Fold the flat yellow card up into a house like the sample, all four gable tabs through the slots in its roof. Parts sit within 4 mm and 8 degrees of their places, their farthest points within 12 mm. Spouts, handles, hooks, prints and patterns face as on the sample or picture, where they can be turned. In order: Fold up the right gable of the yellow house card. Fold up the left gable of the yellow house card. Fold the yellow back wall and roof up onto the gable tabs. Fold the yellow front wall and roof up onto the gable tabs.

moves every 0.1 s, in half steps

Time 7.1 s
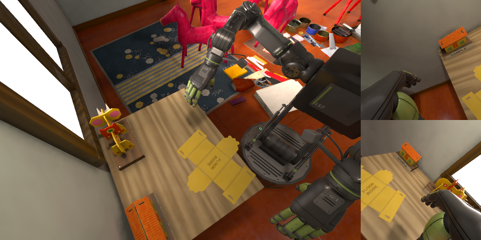C560 R513638361500600499429500430096t515488623i521606624m504606625r487607622l472604602e565604445 L561625258500600501572499569096t515512623i521394624m504394625r487393622l472396602e650603260

R503498500 L503498500
E506510
E521532
R503496500 E536556
E543566
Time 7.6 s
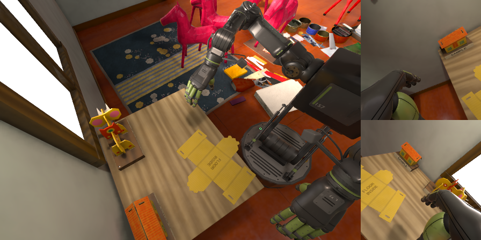C560 R513638361501600499429500430096t515488623i521606624m504606625r487607622l472604602e565604445 L561626258501600501572499569096t515512623i521394624m504394625r487393622l472396602e650603260

E535554
hold
hold
hold
hold
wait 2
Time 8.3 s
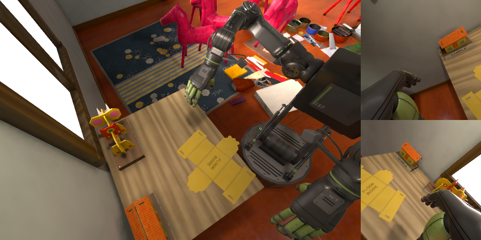C560 R513638361500600499429500430096t515488623i521606624m504606625r487607622l472604602e565604445 L561625258501600501572499569096t515512623i521394624m504394625r487393622l472396602e650603260

hold
R503494500 L503492500
R503482500e500486500 L503482500e498484501
R503464500e500468500 L503466500e500468500
R502452499e500458500 L504452499e498456501
R504446499e500454497 L504446499e498454504
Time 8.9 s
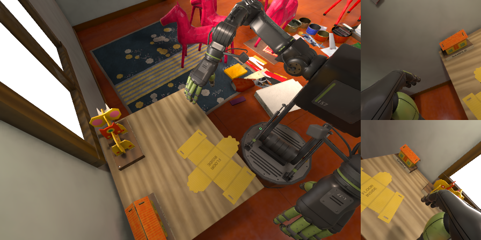C560 R513632361500600499429500430096t515488623i521606624m504606625r487607622l472604602e565598444 L561619258501600501572499569096t515512623i521394624m504394625r487393622l472396602e650597260

R504450499e500456500 L503452500e498456504
R503454500e500460500 L503456500e498458501
R501458502e500460500 L503456500e498458501
R503458500e500460500 L503458500e498460501
R503458500e500462500 L503458500e498460501
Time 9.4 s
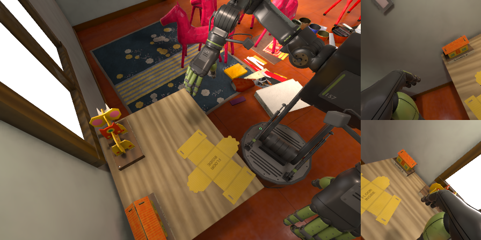C560 R513619361501600499429500430096t515488623i521606624m504606625r487607622l472604602e566586444 L561606259501600501572499569096t515512623i521394624m504394625r487393622l472396602e650585261

R504458499e498462501 L503460500e498460501
R503464500e498464501 L503466500e500462497
R503478500e497476502 L504480499e499476496
hold
hold
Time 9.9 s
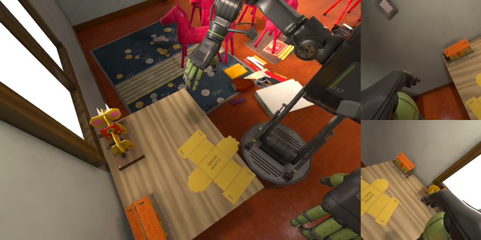C560 R513613361501600499428500430096t515488623i521606624m504606625r487607622l472604602e565579445 L561600258501600501572499569096t515512623i521394624m504394625r487393622l472396602e650578260

hold
hold
hold
L503496500 B500498500
B501492500
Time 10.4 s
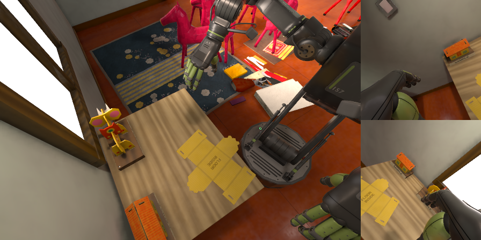C560 R513612361500600500429500430096t515488623i521606624m504606625r487607622l472604602e565579445 L561600258501600501572499569096t515512623i521394624m504394625r487393622l472396602e650578260

B502483500
B502474500
R496502505 B503466500
B504459499
B504453499
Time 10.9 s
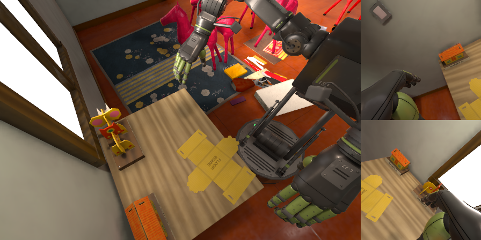C560 R502612371500600500428500430096t515488623i521606624m504606625r487607622l472604602e553579455 L549600268500600501572499569096t515512623i521394624m504394625r487393622l472396602e638578270

B504449499
B505445500
B505444500
B505444500
B505445499
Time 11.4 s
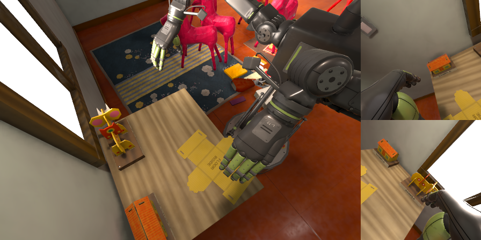C560 R479613391501600499428500430096t515488623i521606624m504606625r487607622l472604602e531579475 L526600289501600501572499569096t515512623i521394624m504394625r487393622l472396602e615578290

B505447499
B504451499
B504457500
B503463500
B503471500
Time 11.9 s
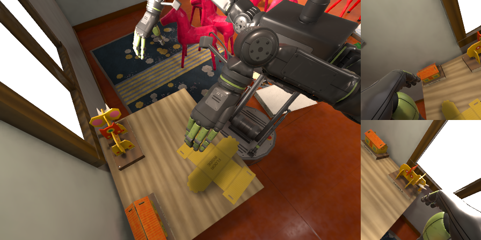C560 R459613409501600499428500430096t515488623i521606624m504606625r487607622l472604602e512579491 L506600306501600500572499569096t515512623i521394624m504394625r487393622l472396602e596578306

B502479500
B501488500
hold
hold
hold
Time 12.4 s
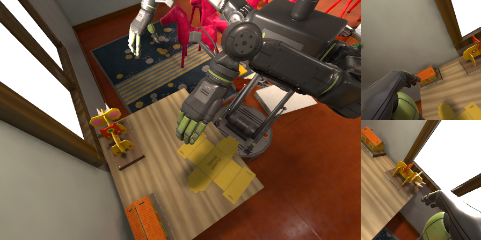C560 R455612412500600500428500430096t515488623i521606624m504606625r487607622l472604602e507578495 L502600309501600501572499569096t515512623i521394624m504394625r487393622l472396602e592578310

hold
hold
hold
hold
hold
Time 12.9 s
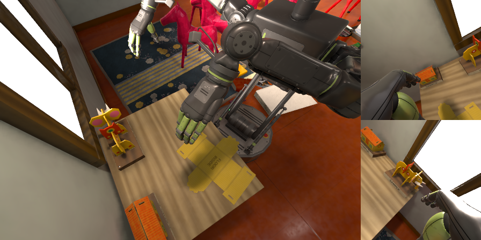C560 R455613412501600499428500430096t515488623i521606624m504606625r487607622l472604602e507579496 L502600310501600501572499569096t515512623i521394624m504394625r487393622l472396602e591578311

R504496499 L504498499
Lm500503500
Li498500500m500520498r500513502l500503502
Li496500500m501547483r501546492l502524507
Li495500500m502555459r502561468l506556494
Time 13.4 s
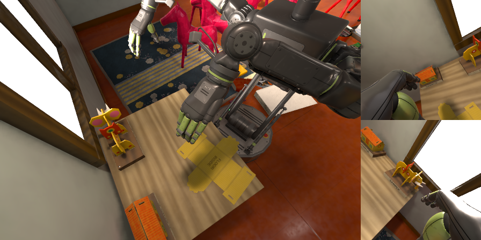C560 R455613412500600499428500430096t515488623i521606624m504606625r487607622l472604602e507579496 L502600310501600501572499569091t515512623i519394624m504418622r488412623l472403606e591578311

Lm502539454r502549450l507561465
Li498500500m501515468r502521458l504537454
Ll501509465
Lm500500496l500500488
Lr500500495l501499495
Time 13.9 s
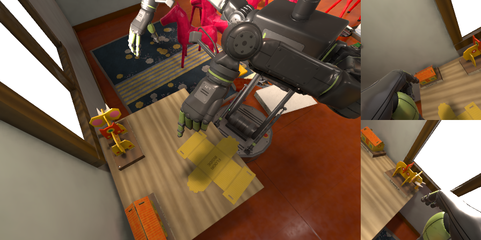C560 R455613412500600499428500430096t515488623i521606624m504606625r487607622l472604602e507579496 L502600310501600501572499569072t515512623i516395624m506456575r490460571l478462562e591578311

Rm500497500
Ri498500500m500480498r500487501l500497502 Lr500499497l501500498
Ri496500500m501453483r500460494l502476507 Ll500500499
Ri495500500m502444459r502439468l506444494 Lr500500499
Rm502461454r503450451l507439465
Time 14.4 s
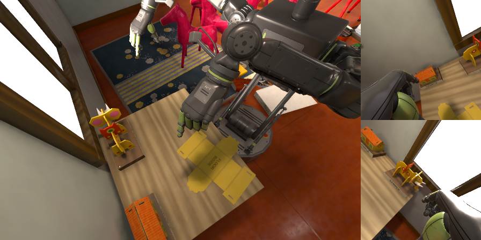C560 R455613412500600499428500430085t515488623i518605624m505570616r487577620l473588608e507579496 L502600309501600501572499569072t515512623i515395624m506456574r490460567l479461560e591578311

Ri498500500m501485468r502476453l504463454
Rr501496474l501491465
Rm500500496r500500491l500500488
Rl501500498
Rr500500499l501500498 Le502490503
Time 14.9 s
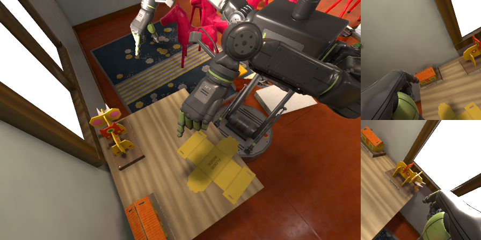C560 R455613412500600499428500430072t515488623i515605624m506544575r490540567l478538563e507579496 L502600310501600501572499569072t515512623i515395624m506456574r490460566l479461559e591578311

Rl500501497 Le508478507
Le510470510
Le511468512
R503502500t500507502i500494502 L499494506505500504500t500494502i500506502e508474511
R501520504500498500500t500512501i500489501l501500500 L478490527522496519500t500488501i500511501e501494504
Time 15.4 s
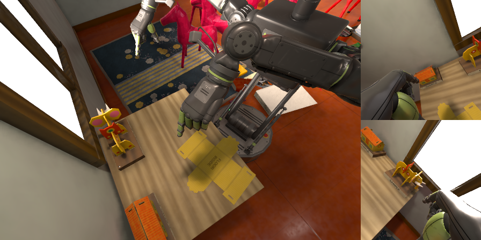C560 R455613412500600499428500430070t515489623i515604624m506544574r490540566l478539560e507579496 L502600310500600502572499569071t515511623i515396624m506456574r490460566l479461559e594571313

R499542508500496500500t500511501i500488501 L453482555541492534500i500512501
R496562511500496500500t500510498i500489496 L435470581562488546500t500489499i500511496e491520494
R494574515500496500500t500509494i500488489 L431456591578484551500t500491495i500512489e490526490
R495574514500494500500t500511488i501487483 L443448580581484545500t500489488i500513483
R497568512500494500500t501511484i501490486 L455448563576486535500t501489484i501510487
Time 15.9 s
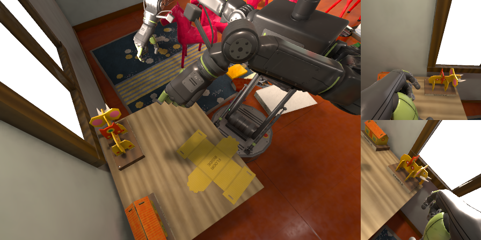C560 R453630416501600499431500428039t515508619i516581615m506544574r490540566l479539560e505595500 L484590332461576552566483573039t515492620i516419615m506456574r490460566l479461559e592576311

R497566510501494502500t500505491i500497493 L461444554577486530500i500503493
R496574511501494502500t500504495i499501500 L464434549587484530500t500495493i500502498
R494586515500494500500t500505498i500497499m500500499l500500499 L467426540596482528500t499495498i500504498m500500499r500500499
R496590515500494500500t500502499i500501500m500499500l500500499 L472420523602484523500t499500500i500501499m500501500r500499500
R500590510501490502500t500505500i501494498m500500498r500500499l500500499 L478416507607486520500t500500499i500499500r500499500
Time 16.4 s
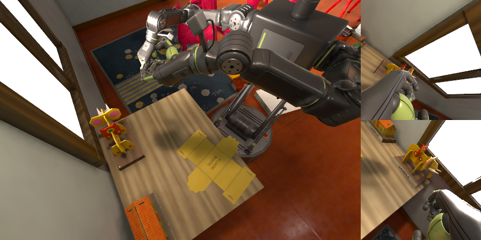C560 R451653419501600499435500424028t516517608i516576608m506544574r490540566l479539559e505630497 L472569345439502579564444552027t516482607i516426607m506456574r490460566l479461559e588586309

R504590499503486500500t500498500i500499500m500500501r500500501l500500501 L484420485608486517500
R510590487503482500500t500504499i501494498m500500499r500500499l500500499 L487428470608488514500
R521582472501476502500t500499498i499502500m500500501r500500501l500500501 L491438454608492511500
R531572457500470500500 L495448439608492511500r500501500
R535554444500468500500i499504501 L497460425608494511500
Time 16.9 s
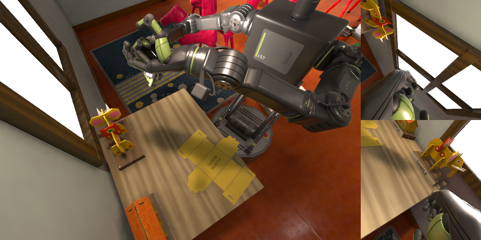C560 R454676414501600501452501412026t516518607i516575607m506544574r490540566l478539560e508641495 L468548333436431534570429489028t516483606i516423607m506457574r490459566l479461559e585595309

R541538434501468502500 L499472416608496511500
R545524429501468502500 L502490409608496511500
R548516427500466500500 L507502402610496513500
R549510426500466500500 L509520396609496516500
R550506423500468500500 L510538393609494516500
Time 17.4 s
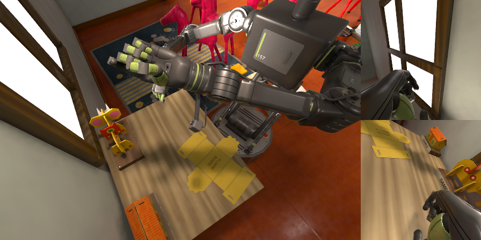C560 R466684395500600502482502402028t516518606i516576607m506544574r490540566l478539560e504649482 L468547304444431453577479440028t516483606i516423607m506457574r490460566l479461559e588590308

R549506421500468500500 L511560394609492519500
R548506424500466500500 L515574399606490521500
R548506424500466500500 L518590407605488524500e487552502
R548506424501468502500 L524602415604484525500e490548503
R548506424501468502500 L527614425601480525500
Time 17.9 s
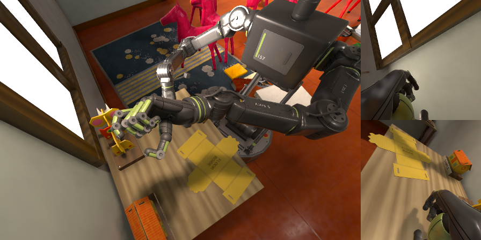C560 R477686375499600502510502401028t516518606i516576607m506544574r490540566l478539560e500656462 L471569278458490410579544458028t516483606i516423607m506457574r490460566l479461559e586602307

R548506424500468500500 L531622434596476525500
R550508423500466500500 L533632448592472526500
R548506424500466500500 L538634461588468524500
R549506426500468500500 L542636473584464522500e492548513
R549506426501468502500 L546636485579460519500e491542514
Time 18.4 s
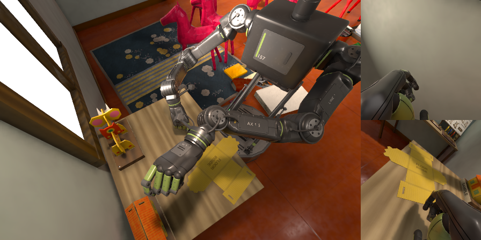C560 R491689352498600503544503410028t516518606i516576607m506544574r490540566l478539560e500658440 L482612263476566429563566540028t516483606i516423607m506457574r490460566l479461559e583618310

R548506424501468502500 L550636497575456517500e490544517
R547506425501468502500 L553638508571452512500e493544520
R543506431500470500500 L556636518566450508500
R537504440500474500500 L558636527561452505500
R529502456500480500500 L557636533553458498500
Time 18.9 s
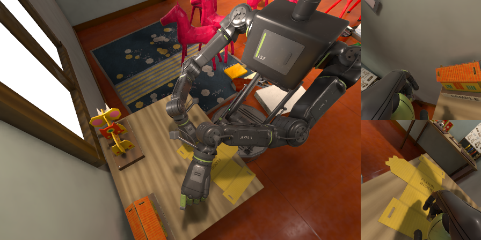C560 R503692332497600504568505427028t516518606i516576607m506544574r490540566l478539560e504655417 L496651268488597477526526593028t516483606i516423607m506457574r490460566l479461559e583631314

R521502472500488500500 L552634533544466492500
R510500487 L545628534534478489500
R503498498498498501500 L539614528526488488500
L531590522520494490500
L522562516512496493500e508516504
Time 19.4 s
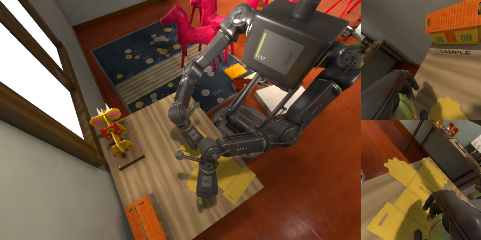C560 R506692328497600503572505431028t516518606i516576607m506544574r490540566l478539560e505654413 L508684277499600506507494600028t516483606i516423607m506457574r490460566l479461559e585644319

L513528510
L507504502502500499500
hold
hold
hold
hold
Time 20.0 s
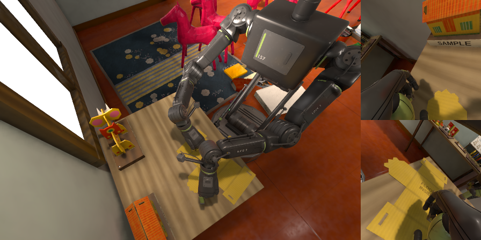C560 R506692328497600503572505431028t516518606i516576607m506544574r490540566l478539560e505654413 L510688278501600509507491599028t516483606i516423607m506457574r490460566l479461559e586645319

R501496502 L501494502
hold
hold
hold
R502512503 L502512503
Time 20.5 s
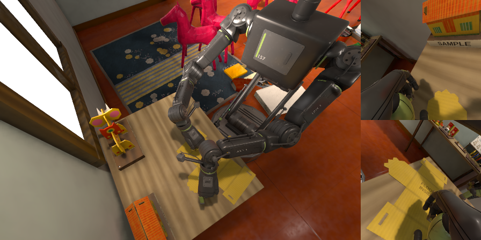C560 R506692328497600503572505431028t516518606i516576607m506544574r490540566l478539560e505654413 L509688278501600509507491599028t516483606i516423607m506457574r490460566l479461559e586645319

R501526504 L502528506
R501532504 L502540509
R500530503 L502542509
R501526502 L500538507
R501516502 L501532504
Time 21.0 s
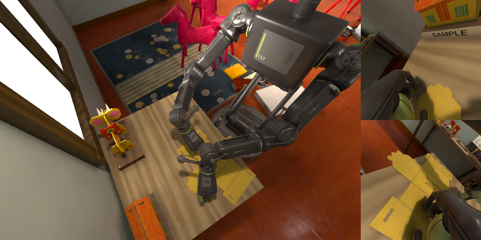C560 R506700329497600503572504431027t516518606i516576607m506544574r490540566l478539560e507656413 L509699280501600509507491599028t516483606i516423607m506457574r490460566l479461559e586648321

R501506502 L501524504498502501500
L502516503
L503506500
Ri500501502 Li500500501
hold
R501504504503500500500 L501502502
hold
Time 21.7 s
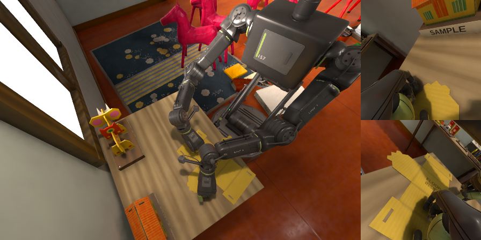C560 R506700329497600503572504431027t516518606i516576607m506544574r490540566l478539560e507656413 L509702280500600508507492599027t516483606i516425607m506457574r490460566l479461559e586649322

hold
R501508502 L503502508
R501510502i499501502 L504500515i500498502
R501510504501500502500i499502503 L505498516
L504494515504500499500
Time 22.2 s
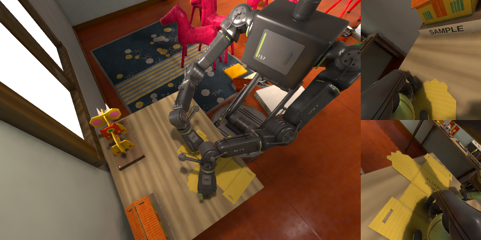C560 R506700329497600502572504431027t516518606i516575606m506544574r490540566l478539560e507656413 L510701282500600508507492599028t516483606i516423608m506457574r490460566l479461559e587650323

Ri499503503 L503486510509500498500i499500501
L504476505512500499500
Ri499504503 L505470504516502498500i500503499
Ri499504504 L506468505520506497500i500504499
Ri499505504 L509468506520514497500i501505498
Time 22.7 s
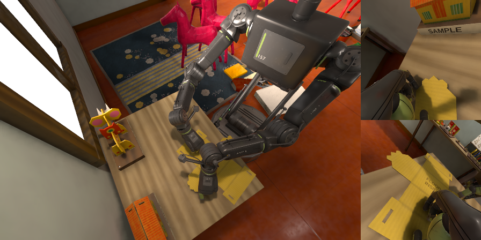C560 R506700329498600502572503431027t516518606i516575607m506544574r490540566l478539560e507656413 L511695284502598522510478597029t516483606i515420609m506457574r490460566l479461559e586647321

L513468508522520496500
L516470511524524495500i501506498
Ri498506504 L515472514524526495500i501507498
L516476515524526495500
L516478518524526492500i501507499
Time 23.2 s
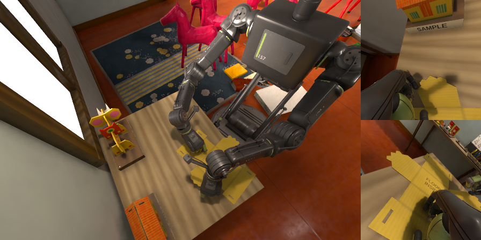C560 R506700329498600502572503431027t516518606i516575607m506544574r490540566l478539560e507656413 L515687286513591540529458586028t516483606i516422607m506457574r490460566l479461559e587643316

Ri498507504 L516482521523526490500i501507500
L518484524523526490500
Ri498508504 L520488527518528491500
R500510503i498509504 L523494530514532492500
L524498532508534494500i500501502e520510490
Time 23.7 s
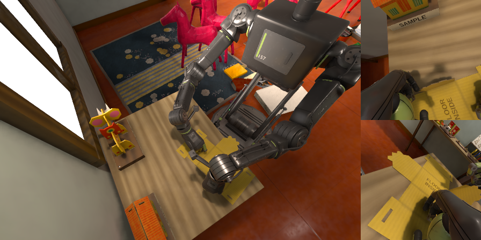C560 R506700329497600503572504431026t516518606i516574607m506544574r490540566l478539560e507656413 L522682291531583547546444569025t516483606i517429605m506457574r490460566l479461559e587640314

Ri498510504 L525502534503534498500i499498503e530516483
L524508532502528499500i499496503e531518484
L517512530502520499500i499495503e526514488
Ri498511504 L511506514502510499500i499496501e514504492
hold
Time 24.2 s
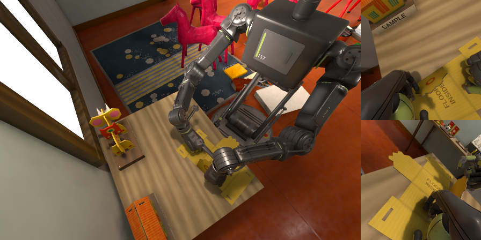C560 R505700329498600502572503431027t516518606i516576607m506544574r490540566l478539560e507656413 L526683297540582541557443559027t516483606i516424609m506457574r490460566l479461559e594643310

Li499498500
hold
Ri497511505 L503498500i500499499
hold
L504500505497502502500
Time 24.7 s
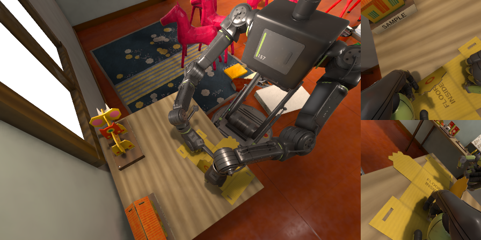C560 R505700329498600502572503431027t516518606i516576607m506544574r490540566l478539560e507656413 L527683297540582541557443559028t516483606i516422608m506457574r490460566l479461559e594643310

L504502512492506509500e523510488
L508506521485506514500i500501500e541522484
L516510528482502519500e554538489
L521518534480500523500e561546495
L524522535480500523500i500501500e560546500
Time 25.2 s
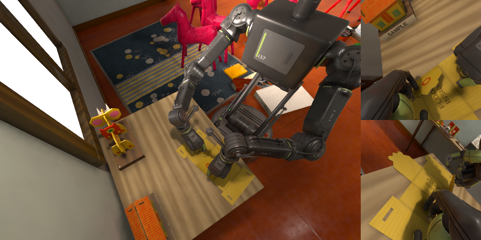C560 R505700329498600502572503431027t516518606i516576608m506544574r490540566l478539560e507656413 L530687303526593526566463565028t516483606i516423608m506457574r490460566l479461559e606651308

L521526532478500521500
L520530527477500522500i500501499
Ri497511504 L518532521480502523500i500501499
L516534515481502522500e552540519
L513534510485500516500i500501500
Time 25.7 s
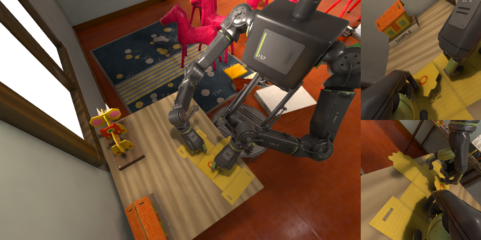C560 R505700329498600502572503431027t516518606i516576608m506544574r490540566l478539560e507656413 L534696308506600506571491569027t516483606i516424607m506457574r490460566l479461559e621662310

Ri497512504 L509530508488500511500
L505522504
L503510500498500501500i500500501
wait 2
Li499499502
Li499498502
hold
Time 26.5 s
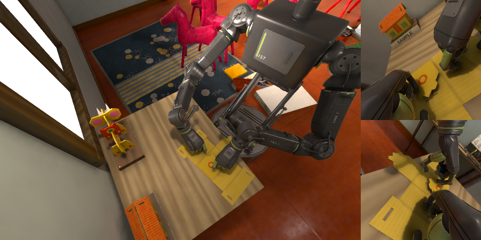C560 R505700329498600502572503431028t516518606i516576608m506544574r490540566l478539560e507656413 L534699309502600502572497570027t516483606i516425607m506457574r490460566l479461559e626665312

hold
Li499497501
Ri498512503
hold
Li499497502
hold
Ri498510503 Li499496502
Ri498510504
hold
Ri498509504 L502492499
L502468499500500500500
L486440495498500501500i500499500
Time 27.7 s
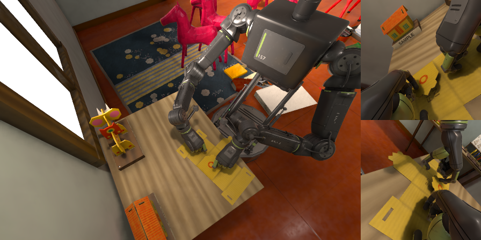C560 R505700329498600502572503431028t516518606i516577608m506544574r490540566l478539560e507656413 L534694309502600502572498570029t516483606i516421609m506457574r490460566l479461559e625665312

Ri498509504 L466422488497500502500i500502499
L446426478
L435444466498500501500i500502499
L434466459
Ri498509504 L446484458
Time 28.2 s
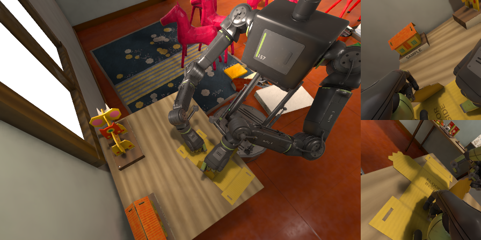C560 R505700329498600502572503431028t516518606i516577607m506544574r490540566l478539560e507656413 L519680301501600500572499570028t516483606i516423608m506457574r490460566l479461559e610656310

L468494467
L488496484
hold
hold
Ri498508504
hold
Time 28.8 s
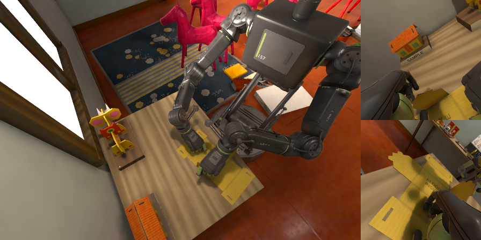C560 R505700329498600502572503431028t516518606i516577608m506544574r490540566l478539560e507656413 L516679297500600500572500570028t516483606i516423608m506457574r490460566l479461559e607654310

hold
L500502500
hold
hold
hold
L493500490
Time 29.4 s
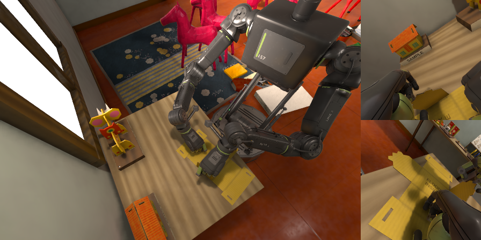C560 R505700329498600502572503431028t516518606i516577608m506544574r490540566l478539560e507656413 L516680297500600500572500570028t516483606i516423608m506457574r490460566l479461559e607654310

L484500482
L482498479501498502500
L482498479
L485500484
L489500488
